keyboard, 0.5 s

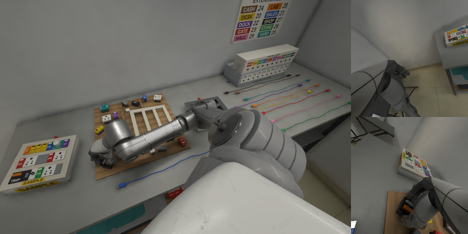R -298 605 316, 1 100 1, -99 1 16, 41, tips 14 21 134, 25 78 135, 6 78 135, -11 44 67. L -621 333 -311, 0 100 0, 79 0 -61, 104, tips 9 10 133, 25 -112 135, 6 -113 135, -11 -113 131. Base. Head -52 46. Camera 642, 0 72 70, 100 0 0

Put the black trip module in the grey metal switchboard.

R> d1 r34 w1 q2 x15 ring 0 1 -5
